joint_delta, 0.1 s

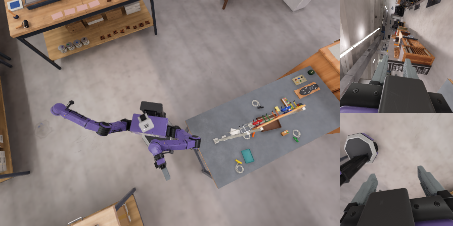R joints 159 7 -112 76 154 132 24, 81 -613 451, 0 0 -100, 0 -100 0, 94. L joints 159 39 87 101 -68 -138 27, 416 234 661, 85 53 -5, -4 -2 -100, 36. Torso joints 644. Base. Camera 262 231 1635, -26 -4 -96, -14 99 -1

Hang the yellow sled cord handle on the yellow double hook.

R501498499502499500499500 L501503500502501499500500 B554502549
